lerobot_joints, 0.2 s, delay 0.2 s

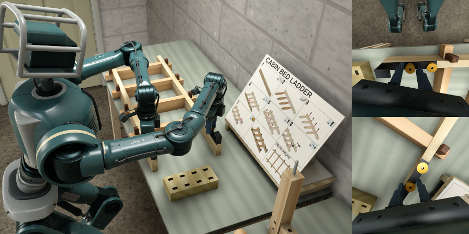R joints 88 4 -80 53 82 -97 -84, 575 -25 78, 0 0 -100, 74 67 0, 33. L joints 95 12 -90 112 95 -89 84, 324 -24 79, 0 0 -100, 27 96 0, 32. Torso joints 268. Base. Camera 66 -1011 964, 28 75 -60, 94 -35 0
{"right_j1.pos": 87.9, "right_j2.pos": 4.4, "right_j3.pos": -79.9, "right_j4.pos": 52.8, "right_j5.pos": 82.4, "right_j6.pos": -96.7, "right_j7.pos": -84.1, "right_grip.pos": 30, "left_j1.pos": 95.1, "left_j2.pos": 12.3, "left_j3.pos": -90.0, "left_j4.pos": 112.2, "left_j5.pos": 95.0, "left_j6.pos": -89.0, "left_j7.pos": 84.3, "left_grip.pos": 29, "t1.pos": 267.5, "forward.pos": 0.0, "left.pos": 0.0, "turn_left.pos": 0.0}

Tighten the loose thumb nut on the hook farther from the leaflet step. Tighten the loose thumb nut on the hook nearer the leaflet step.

{"right_j1.pos": 88.9, "right_j2.pos": 4.6, "right_j3.pos": -81.9, "right_j4.pos": 52.9, "right_j5.pos": 84.2, "right_j6.pos": -95.8, "right_j7.pos": -133.8, "right_grip.pos": 30, "left_j1.pos": 96.6, "left_j2.pos": 12.1, "left_j3.pos": -91.4, "left_j4.pos": 112.2, "left_j5.pos": 95.8, "left_j6.pos": -87.6, "left_j7.pos": 134.0, "left_grip.pos": 30, "t1.pos": 268.2, "forward.pos": 0.0, "left.pos": 0.0, "turn_left.pos": 0.0}
